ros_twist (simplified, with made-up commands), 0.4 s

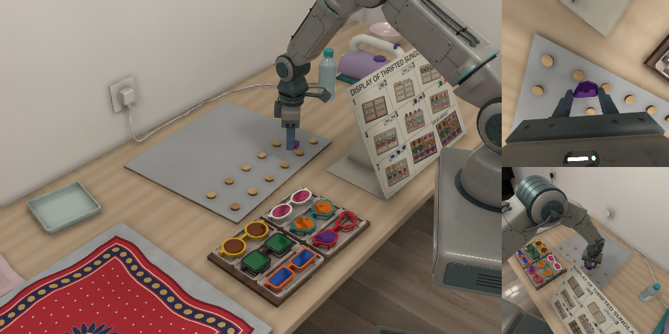R 541 -291 843, 0 0 -100, -16 99 0, 47. Base. Camera 284 1004 1719, 22 -78 -59, -96 -26 -2

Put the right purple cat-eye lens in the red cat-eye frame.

twist: {linear: {x: 0.088, y: 0.240, z: 0.015}, angular: {x: 0.00, y: 0.00, z: -0.16}}
gripper: {position: 0.037}
cmd_vel: {linear: {x: 0.000, y: 0.000}, angular: {z: 0.000}}
